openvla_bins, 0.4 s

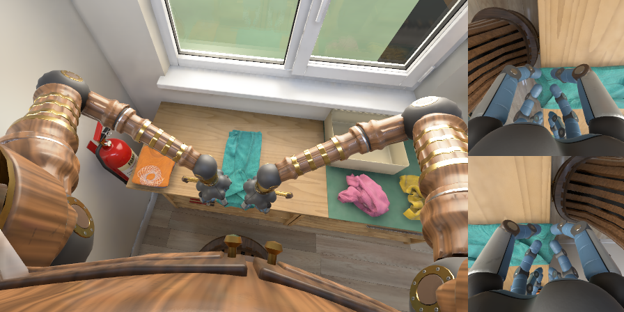R 88 194 908, -9 46 89, -81 49 -33, 34, tips 0 -27 179, 27 0 179, 0 26 179, -27 0 179. L -71 170 921, 8 47 88, -58 -69 43, 33, tips 0 27 179, 27 0 179, 0 -26 178, -26 0 178. Base. Camera 1789, 0 -47 -88

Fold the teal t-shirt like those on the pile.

130 132 142 128 130 127 44 128 128 128 128 128 128 128 128 128 128 128 128 127 133 142 128 127 130 44 128 128 128 128 128 128 128 128 128 128 128 128 128 128 128
